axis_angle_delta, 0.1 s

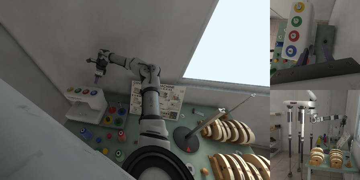R 582 575 1022, -32 38 -87, 78 63 -1, 46. Base. Head 29 46. Camera 241 39 1479, 61 33 -72, 48 -88 0

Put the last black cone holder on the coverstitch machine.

position: 0.0 0.0 0.0
base: -0.7 2.3 0.0
